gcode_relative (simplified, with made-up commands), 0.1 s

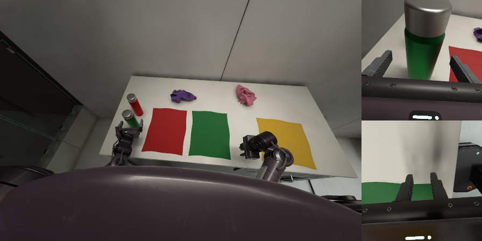R 351 -322 943, 9 0 -100, -100 0 -9, 32. L 462 336 976, 92 17 -34, 18 -98 0, 110. Base. Head 5 60. Camera 120 7 1640, 50 4 -87, 9 -100 0

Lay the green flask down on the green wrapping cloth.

T2 G91 G1 X1.0 Y-0.5 Z-0.8
